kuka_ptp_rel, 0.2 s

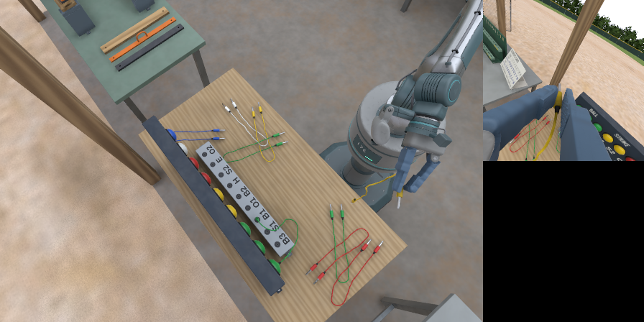R joints -18 -25 125 38 18 130, 454 189 611, 79 46 -41, 55 -82 14, 12. Torso joints 232. Base. Camera 836 157 1382, -15 -33 -93, -78 61 -9

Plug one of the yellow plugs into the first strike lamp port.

PTP_REL {A1 -2.00, A2 0.16, A3 1.84, A4 -2.14, A5 -3.46, A6 1.83}
GRIP(0.2)
